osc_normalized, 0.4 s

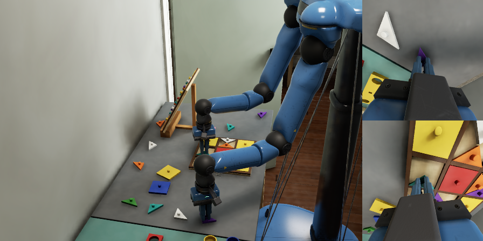R 484 38 830, 0 0 -100, -97 -23 0, 10. L 464 466 827, 0 0 -100, -95 -31 0, 10. Base. Camera 408 1610 1858, 10 -87 -48, -100 -9 -4

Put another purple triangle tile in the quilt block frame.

[0.002, 0.001, 0.012, 0.000, 0.000, 0.000, 0.46, 0.004, -0.221, 0.184, -0.016, 0.006, 0.039, 0.99, 0.000, 0.000, 0.000]
